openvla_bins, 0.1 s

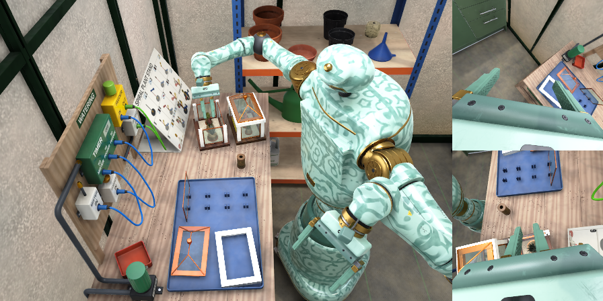R -70 -145 1508, 15 98 16, -98 16 -8, 23. L 205 261 841, -52 78 36, -58 -63 51, 110. Base. Camera 1154, -5 -70 -71

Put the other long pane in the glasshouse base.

122 138 113 130 131 130 54 128 128 128 128 128 128 255 128 128 128
